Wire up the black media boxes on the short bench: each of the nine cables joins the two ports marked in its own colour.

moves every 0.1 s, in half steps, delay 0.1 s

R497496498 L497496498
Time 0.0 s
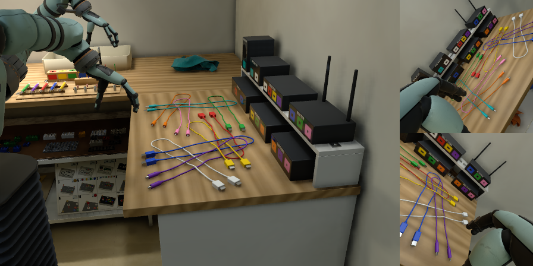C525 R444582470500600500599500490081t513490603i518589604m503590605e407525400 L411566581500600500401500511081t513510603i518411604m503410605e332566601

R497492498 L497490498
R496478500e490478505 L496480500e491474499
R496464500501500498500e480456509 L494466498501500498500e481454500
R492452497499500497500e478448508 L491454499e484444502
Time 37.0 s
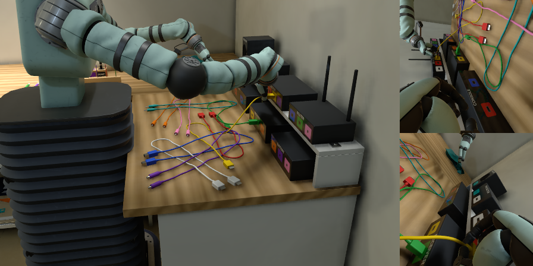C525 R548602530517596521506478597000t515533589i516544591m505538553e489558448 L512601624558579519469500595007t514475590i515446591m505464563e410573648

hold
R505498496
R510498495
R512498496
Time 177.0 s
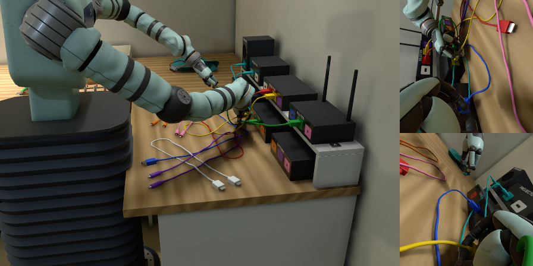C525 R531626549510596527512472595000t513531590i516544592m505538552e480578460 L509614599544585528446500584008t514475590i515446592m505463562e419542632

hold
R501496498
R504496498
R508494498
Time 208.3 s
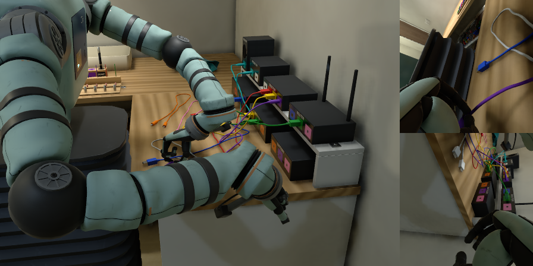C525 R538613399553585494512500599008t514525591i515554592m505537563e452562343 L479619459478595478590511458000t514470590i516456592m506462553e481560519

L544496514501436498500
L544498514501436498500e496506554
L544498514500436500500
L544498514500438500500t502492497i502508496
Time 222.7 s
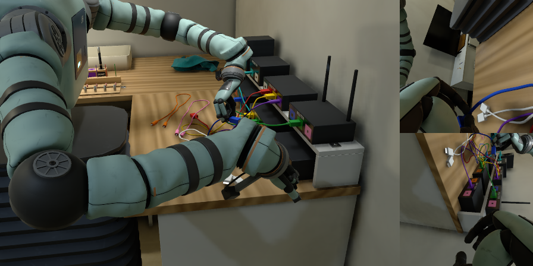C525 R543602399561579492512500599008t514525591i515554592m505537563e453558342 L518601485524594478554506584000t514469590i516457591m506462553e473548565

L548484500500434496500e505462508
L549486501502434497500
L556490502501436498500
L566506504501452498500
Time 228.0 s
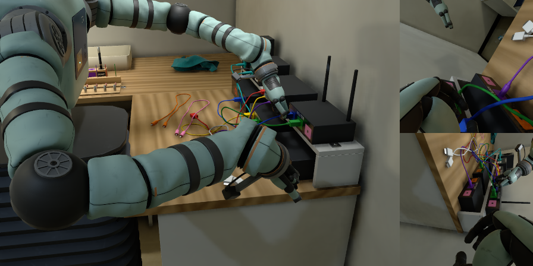C525 R543602399561579493512500599008t514525591i515554592m505537563e453558342 L551598489534594507479500598010t514477591i515446592m505463562e480541554

L401476517499526502500e471482564
L401494536498542503500
L410508554498556503500
L418514561495564504500
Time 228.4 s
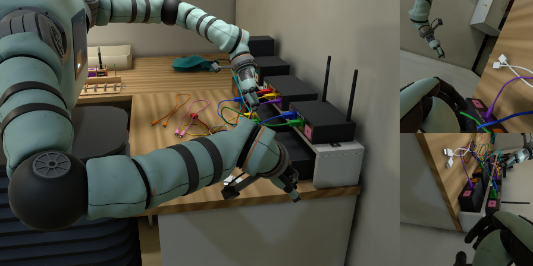C525 R543601399561579493512500599008t514525591i515554592m505537563e453558342 L532595493534594499503501600008t514475591i515446592m505463562e474537568

L423514560495564504500
L426514560497564505500
L426514560498566506500
L425514561498566506500
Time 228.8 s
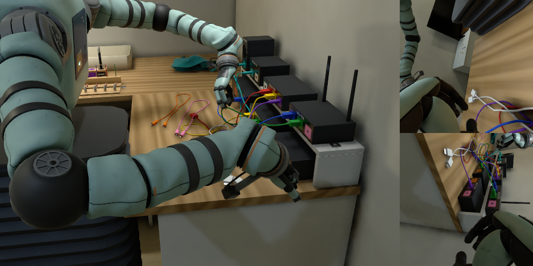C525 R543601400561579493512500599008t514525591i515554592m505537563e453558342 L515598505527594481549503587008t514475591i515446592m505463562e464543578

L425514561498564506500
L427514562498564506500e488494511
L428514561501566506500
L428514561501566506500
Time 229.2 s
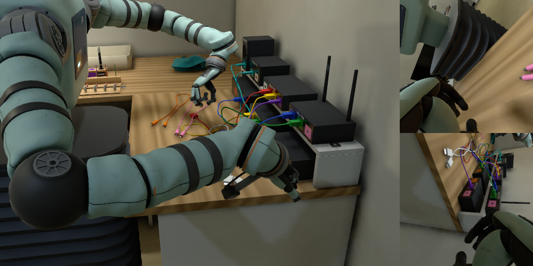C525 R543601400561579492512500599008t514525591i515554592m505537563e453558342 L499602518512595471583506555008t514475591i515446592m505463562e459544582

L428518561501564506500
L427526562501564506500
L430536557501562506500
L449556543502546504500
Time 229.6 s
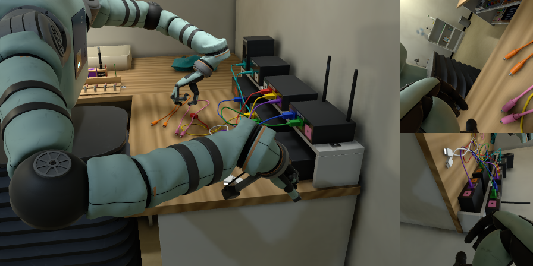C525 R543601400561579492512500599008t514525591i515554592m505537563e453558342 L483607531495595470599509510008t514475591i515446592m505463562e455543585

L470570524502526504500
L485564509502512501500
L493546503
L497524501
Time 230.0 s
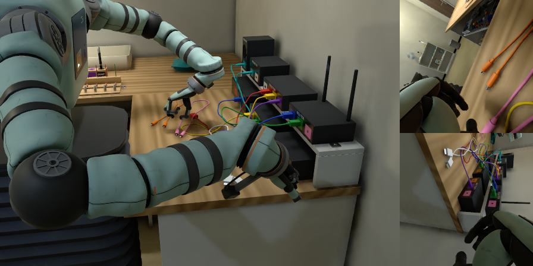C525 R543601400561579492512500599008t514525591i515554592m505537563e453558342 L477621535488595472599511492008t514475591i515446592m505463562e454550584

hold
L497498501
hold
L497500501500498500500
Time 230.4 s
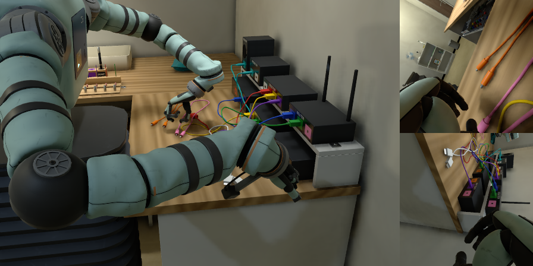C525 R543601400561579492512500599008t514525591i515554592m505537563e453558342 L477623535488595472599510493008t514475591i515446592m505463562e454553583

L497514501502490501500
L497528501503484499500
L499530502503486499500
L499526502503490499500
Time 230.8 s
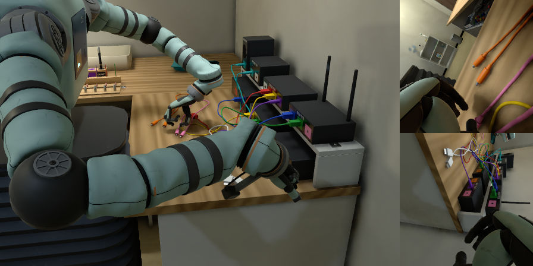C525 R543601400561579492512500599008t514525591i515554592m505537563e453558342 L477627535490596473599511501008t514475591i515446592m505463562e453555583

L497522501
L498516499
Lt501500499
hold
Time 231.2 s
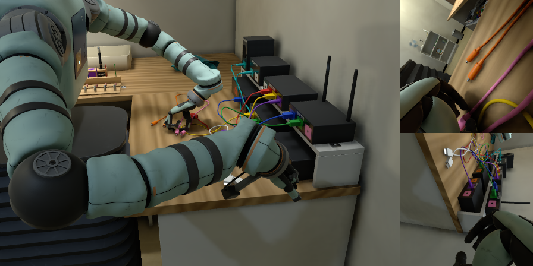C525 R543601399561579492512500599008t514525591i515554592m505537563e453558342 L477632535491596473599510504007t514474590i515446592m505463562e452558582

hold
Lt501499501i500503500
Lt501496501i501505500
Li501505500
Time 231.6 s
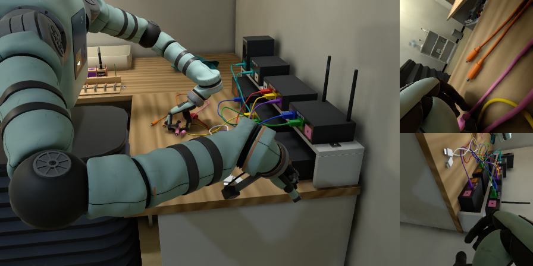C525 R543601399561579492512500599008t514525591i515554592m505537563e453558342 L477632535491596473599510504006t514474590i515447592m505463562e452558582

Li501505500
Lt501502500i501505500
Li500505500
Li500505499
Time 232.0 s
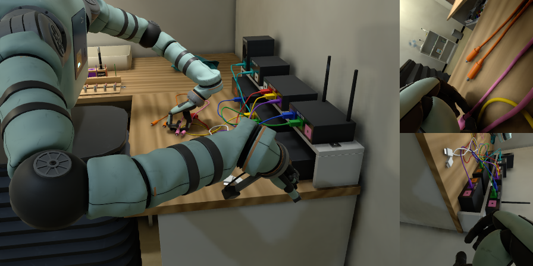C525 R543601399561579492512500599008t514525591i515554592m505537563e453558342 L477632535491596473599510504003t514474590i516453592m505463562e452558582

Li500505499
Li501505499
L497502501
Lt501498500i500502499
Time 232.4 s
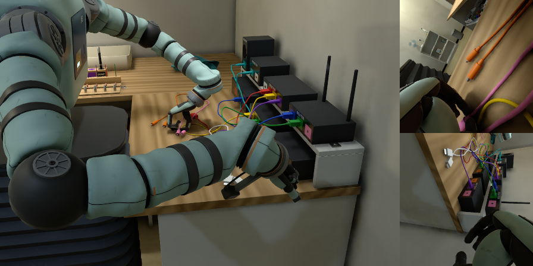C525 R543601399561579492512500599008t514525591i515554592m505537563e453558342 L477632535491596473599510504001t514475590i516458591m505463562e452558582

Lt501492498i501506496m500500498
Lt502487495i502510492m500500497
Lt503485494i503512491
Li503512491m500500497
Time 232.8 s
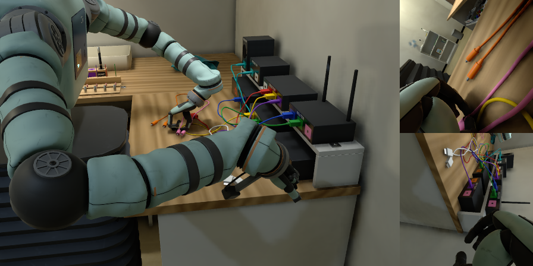C525 R543601399561579492512500599008t514525591i515554592m505537563e453558342 L477632535491596473599510504000t514472589i517459591m505463560e452558582

L494498501i503512491
L494492501m500500497
L497484501t503486494
L497476501t502488495i502512492m500500497
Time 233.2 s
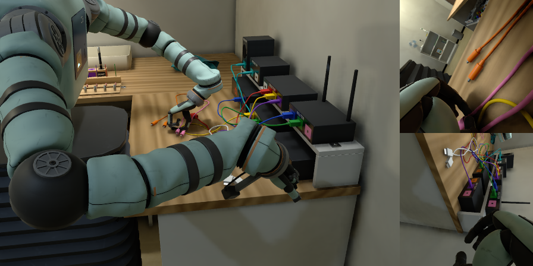C525 R543601399561579492512500599008t514525591i515554592m505537563e453558342 L477631535491596473599510504000t514472590i516459591m505463557e452558582

L497470501t502492497i502508495
L497468501t502493498i502507496m500500498
L498478499m500500498
Li502507495
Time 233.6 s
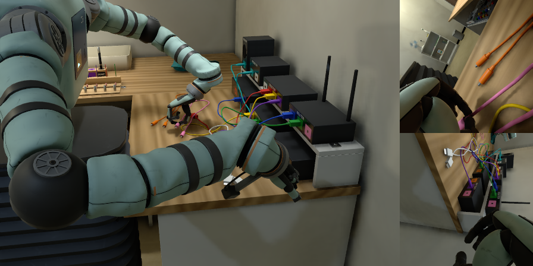C525 R543601400561579492512500599008t514525591i515554592m505537563e453558342 L477625535491596473599510504000t514472590i516459592m505463555e452554584

Lm500499498
hold
R496502500 L499494497
R487524499500506507500 L508476484500492500500
R478546498501512513500 L515460465500484500500
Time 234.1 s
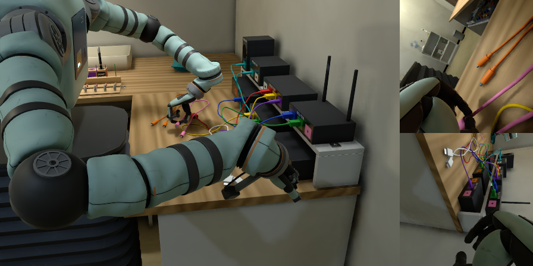C525 R543602399561579492512500599008t514525591i515554592m505537563e453558342 L477625535491596473599511504000t514472590i516459592m505462552e453554584

R475550498503512514500 L531468434498472499500
R479542499502508511500 L545486408498460499500e536512466
R489522498501504506500 L552494398500454500500t502492496i502508494
L553498396500454500500t502490496i502509493
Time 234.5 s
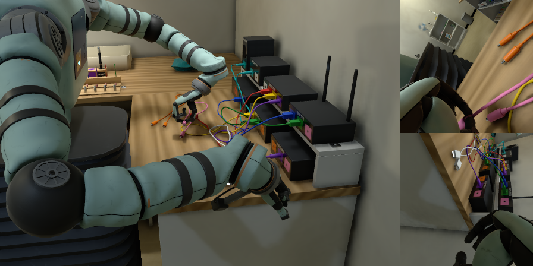C525 R538612399553584489520500598008t514525591i515554592m505537563e451562343 L484619522497596472597510524000t514472590i516459592m505462552e458553580

L553498396498454499500t502489495i502510492
R496496502 L550498397498452499500t503488494i503512491
L550498397498452499500t503486493i503513490
L551498395499454497500t503485493i503514489e528516445
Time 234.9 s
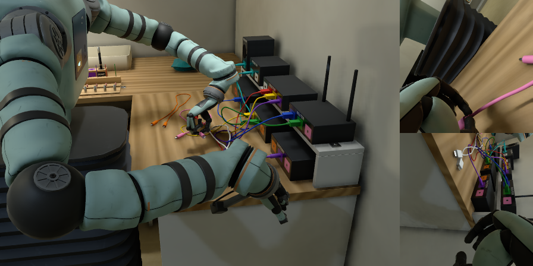C525 R538613399552585489521500598008t514525591i515554592m505537563e451562343 L497619499506596473582511556000t514472590i516459592m505462552e465559570

L553498396499454497500e531512441
L552498398498452496500e527510439
L552498398498452496500e528508435
L550496397499452497500
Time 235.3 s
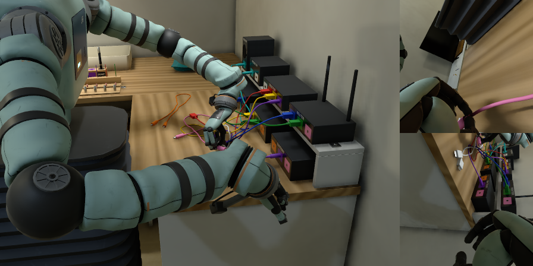C525 R538613399552585489521500598008t514525591i515554592m505537563e451562343 L509620476515596477558510581000t514471590i516459592m505462552e472561557

L552498398499452497500
L554500404499450497500
L558506440499444497500
L561512480499438497500
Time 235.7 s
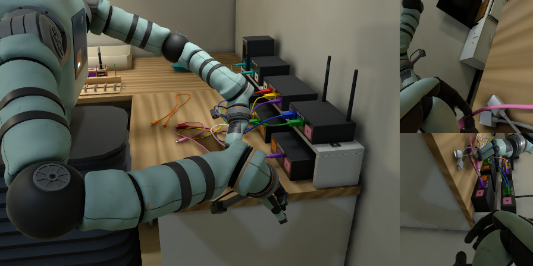C525 R538613399552585489521500598008t514525591i515554592m505537563e451562343 L522620455522596484526510596000t513471590i516459592m505462552e479561540

L560516522498440496500
L555518547498448496500e506484509
L551512540499466497500
L541506521501484498500
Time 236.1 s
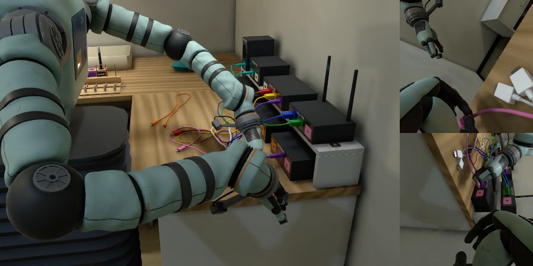C525 R538613399552585489520500598008t514525591i515554592m505537563e451562343 L535624457528596494483510598000t513471590i516459592m505462552e481558538

L523502508
hold
Lt503487493i503512490
Lt502491496i502509493
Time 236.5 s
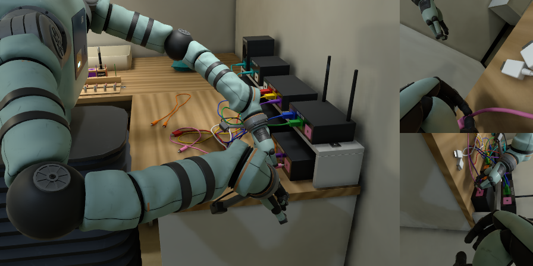C525 R538613398552585489521500598008t514525591i515554592m505537563e451562343 L542625460529596497477510597000t513471590i516459592m505462552e481558535

Lt502493497i502508495
hold
hold
L499496502498494506500
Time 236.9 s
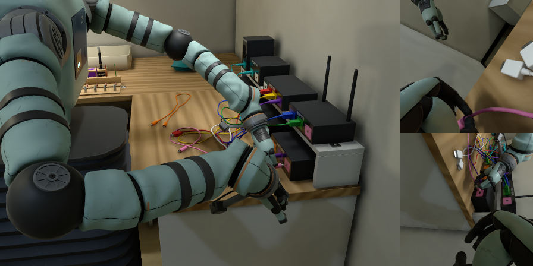C525 R538613399552585489521500598008t514525591i515554592m505537563e451562343 L542625460529596497477510597000t513472590i516459592m505462552e481558535

L499496502496486509500
L501496503495480511500
L500496504496480514500
L499496502497484512500
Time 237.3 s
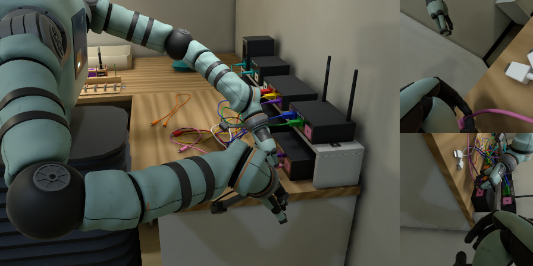C525 R538613399552585489521500598008t514525591i515554592m505537563e451562343 L542625460523597497467511594000t513472590i516459592m505462552e481557535

L499496502497488508500
hold
hold
hold
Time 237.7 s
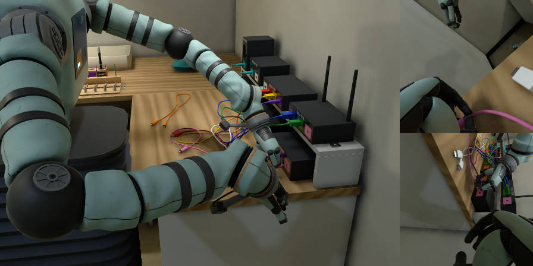C525 R538613399552585489521500598008t514525591i515554592m505537563e451562343 L542625460517599497458510590000t513472590i516459592m505462552e481557534

hold
hold
L496496502
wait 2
L500494500
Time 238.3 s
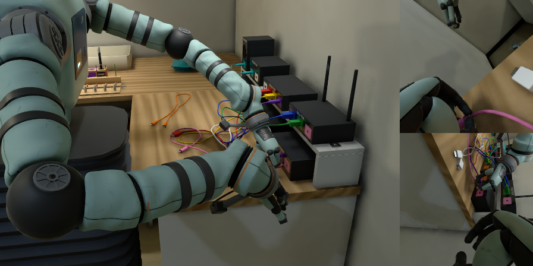C525 R538613399552585489521500598008t514525591i515554592m505537563e451562343 L542625461517599497458510590000t513472590i516459592m505462552e481557535

L503494499
L502494501
L501496503
L503496502
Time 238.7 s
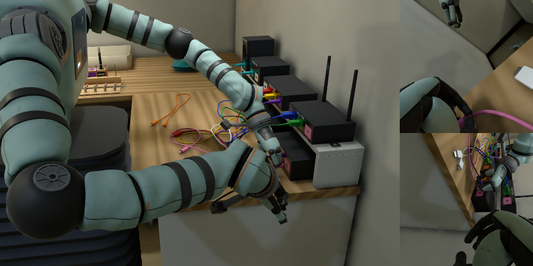C525 R538613399552585489521500598008t514525591i515554592m505537563e451562343 L543625460517599497458510590000t513472590i516459592m505462552e482557534

L503496502
L505496503
L508498503
L509496504i502508494
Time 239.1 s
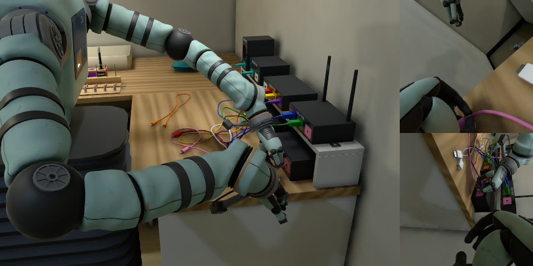C525 R538613399552585489521500598008t514525591i515554592m505537563e451562343 L544625460517599497458510590000t514472590i516459592m505462552e481557533

L509496504t502490496i502509493
Lt502489495i502511492
Lt502487494i503512491
L504496505t502486493i503513490
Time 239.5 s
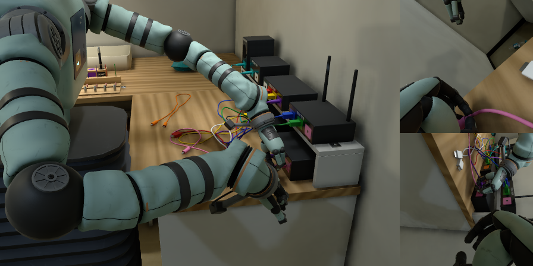C525 R537613398552585489521500598008t514525591i515554592m505537563e451562343 L545625460517599497458510590000t514472590i517459592m505462552e481558531

Lt502485493i503514489
hold
L506496506
L507498507
L509498508
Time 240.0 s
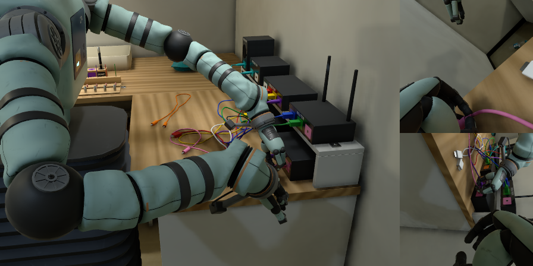C525 R537613398552585489521500598008t514525591i515554592m505537563e451562343 L546625460517599497458510590000t514472590i516460592m505462552e481558531

L511496509
L509496508
L508496505
L507496504
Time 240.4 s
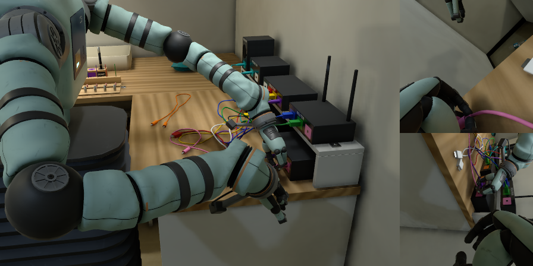C525 R537613398552585489521500598008t514525591i515554592m505537563e451562343 L546625461517598497459510590000t514472590i516460592m505462552e481559531

L501496503
L498498503
hold
hold
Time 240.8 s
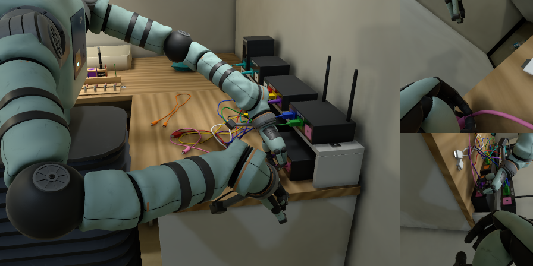C525 R538613399552585489520500598008t514525591i515554592m505537563e451562343 L546625461517598497458510590000t514472590i516460592m505462552e481558531

hold
L501496503t502486493i502511490m500500501
Lt502493497i501502496m500499503
Lt501500499i499491499m500501507
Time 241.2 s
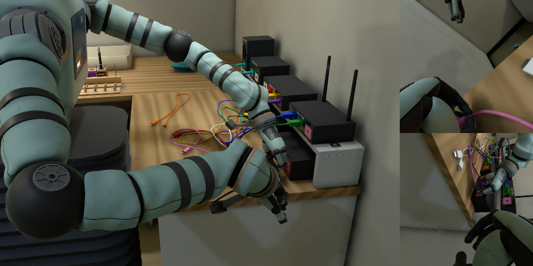C525 R538613399552585489521500598008t514525591i515554592m505537563e451562343 L546625461517599497458510590000t514472590i516460592m505462552e481558531

Lt501503500i498487500m500503508
Lt500504501i497487501m500501507
Lm500500504
Li499498500
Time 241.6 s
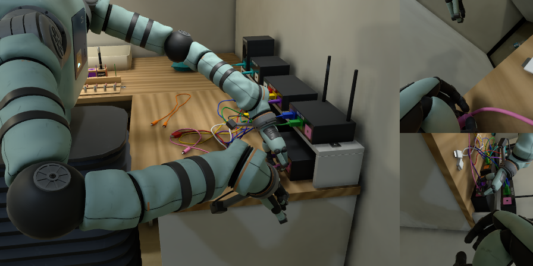C525 R538613399552585489520500598008t514525591i515554592m505537563e451562343 L547625461517599497458510590006t515474590i515448591m505464561e481558531

Li500501500
Lt500499500
Lt500499500
L486484500
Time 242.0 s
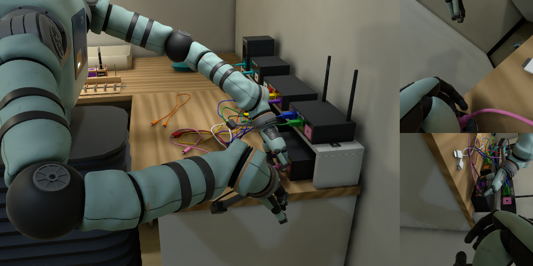C525 R538613399552585489521500598008t514525591i515554592m505537563e451562343 L547625461517599497458510590009t514476591i515445592m505463562e481558531

L466460497
L442454501500510500500e509458549
L418466509500526500500e501470558
L416480520501542498500
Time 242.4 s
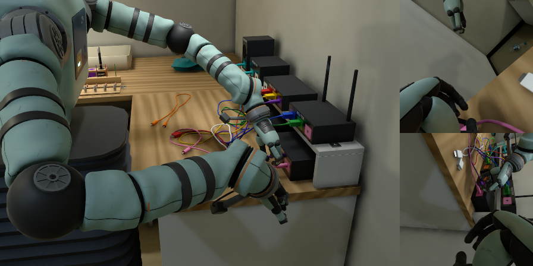C525 R538613399552585489520500598008t514525591i515554592m505537563e451562343 L540619461517598496461510591008t514475591i515446592m505463562e483552538

L431490529501556498500
L446494536501562498500
L455496537498566499500
L457496537497566498500
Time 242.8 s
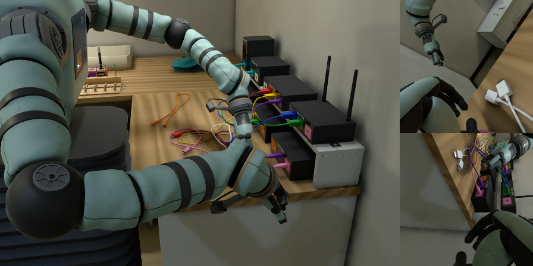C525 R538613399552585489520500598008t514525591i515554592m505537563e451562343 L525617466517598491497509600008t514475591i515446592m505463562e479553549

L459496538497566498500
L461496539498566499500
L461498539499566497500
L461498539497566498500
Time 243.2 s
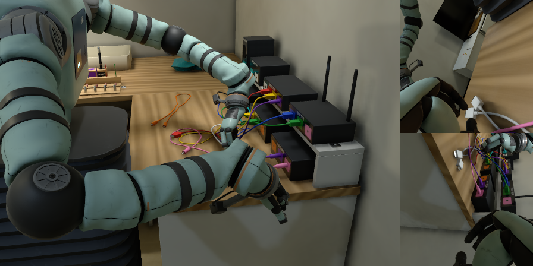C525 R538613399552585489521500598008t514525591i515554592m505537563e451562343 L517616474512598483545510589008t514475591i515446592m505463562e476558552

L461498539497566498500
L461498539497566498500e509490487
L461498539497566501500e511488486
L461498539497566501500e509492487
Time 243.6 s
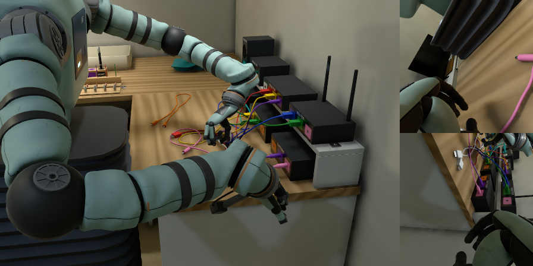C525 R538613399552585489521500598008t514525591i515554592m505537563e451562343 L508617482505597476582510557008t514475591i515446592m505463562e476558552

L461498539496564500500e508492488
L461498539496564500500
L462498540497566501500
L461498542497566501500
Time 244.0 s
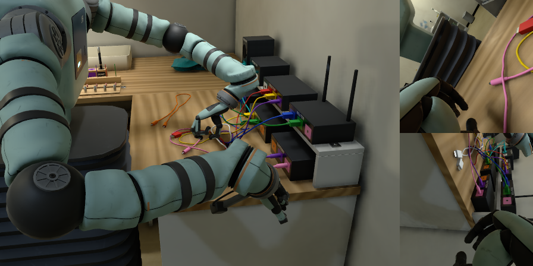C525 R538613399552585489521500598008t514525591i515554592m505537563e451562343 L499617490493596474599510512008t514475591i515446592m505463562e478556550

L461500542496566502500
L463504538496564502500
L466508535497558501500
L474516526499544502500
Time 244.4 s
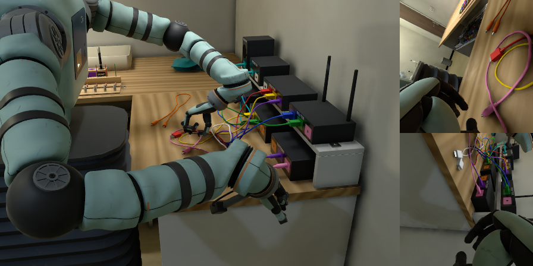C525 R538613399552585489521500598008t514525591i515554592m505537563e451562343 L491617498481596478593510464008t514475591i515446592m505463562e478554550

L485528516501524503500
L493526507499510502500
hold
hold
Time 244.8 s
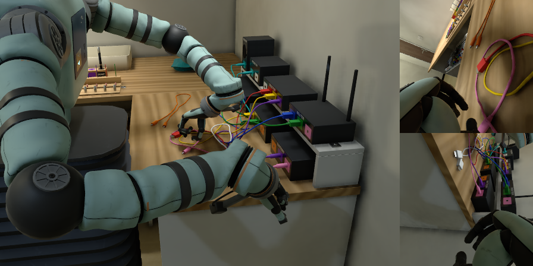C525 R538613399552585489521500598008t514525591i515554592m505537563e451562343 L487623502475595482583511445008t514475591i515446592m505463562e477557549

hold
L497514505500498500500
L495532508500494500500
L496534507
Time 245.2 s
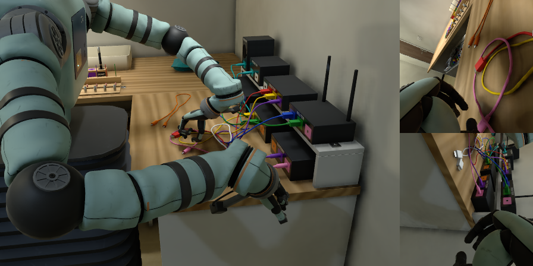C525 R538613399552585489521500598008t514525591i515554592m505537563e451562343 L487624502475595481583511445008t514475591i515446592m505463562e477558549

L498528503498498499500
L496522502
L496516502500500500500
L496512502t501501501
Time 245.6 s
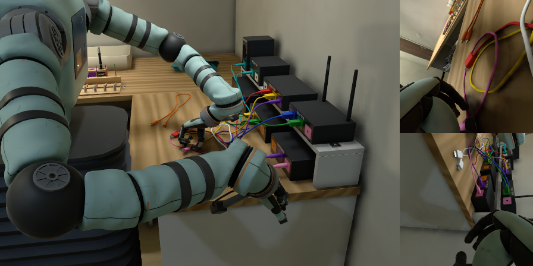C525 R538613399552585489521500598008t514525591i515554592m505537563e451562343 L487631503476595480584510447007t514474589i515446592m505463562e475563549

Lt501502502i500501500
Lt502498500i501505498m500500499
Lt502494499i502508497m500500497
Lt502493498i502509496
